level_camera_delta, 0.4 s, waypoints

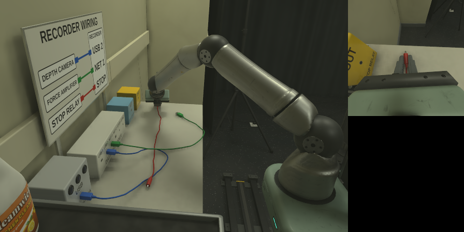R -74 520 1214, -3 70 72, 100 0 4, 11. Base. Camera 537, 1 44 90, 100 -2 0

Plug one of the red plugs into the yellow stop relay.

R498477500503491501489 B500500500
